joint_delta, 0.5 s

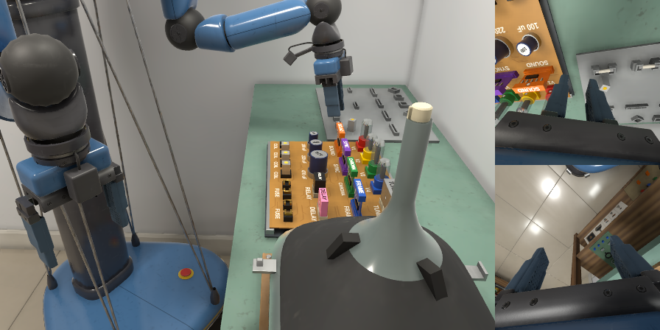R joints 17 -9 121 0 -113 -9, 357 -301 862, 0 0 -100, 14 99 0, 94. L joints 18 -2 109 2 -95 -8, 449 326 836, 21 3 -98, -17 99 -1, 29. Torso joints 698. Base. Camera 782 -547 1221, -48 72 -51, 84 55 -2

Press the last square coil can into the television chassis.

R501500500500500499500 L600535409555594319500 B500500500
